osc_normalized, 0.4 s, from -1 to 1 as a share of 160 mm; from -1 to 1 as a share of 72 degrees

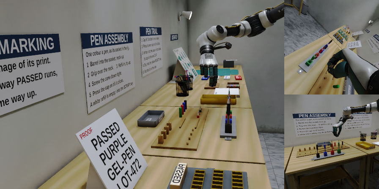R 412 -460 166, 8 6 -99, 70 70 10, 2, tips 14 38 124, 24 55 125, 6 55 125, -10 43 56, -22 42 51. Base. Camera 1478 355 394, -62 -76 -20, -77 64 -5

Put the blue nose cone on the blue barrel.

[0.199, 0.336, 0.105, 0.001, -0.012, 0.230, 1.00, 0.000, 0.000, 0.000, 0.000, 0.000, 0.000, 0.000, 0.000, 0.000, 0.000, 0.000, 0.000, 0.000, 0.000, 0.000, 0.000, 0.000, 0.000]
